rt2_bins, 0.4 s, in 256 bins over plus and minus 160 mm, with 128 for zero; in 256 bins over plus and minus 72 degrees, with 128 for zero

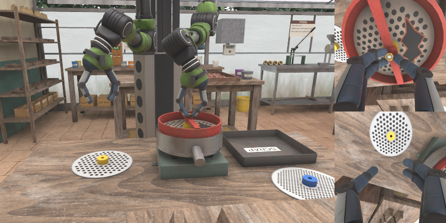R 274 -491 1032, 0 0 -100, 4 100 0, 50, tips 0 -34 146, 12 33 147, -12 33 147. L 407 -229 969, -6 -6 -100, 76 64 -9, 10, tips 0 14 146, 12 -14 146, -12 -11 146. Base. Camera 1016 -774 1189, -78 57 -26, 59 81 0

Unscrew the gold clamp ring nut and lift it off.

0 128 128 128 128 128 128 154 128 128 128 128 128 128 128 128 128 127 128 129 128 127 219 255 128 127 127 128 130 127 128 130 127 128 128 128
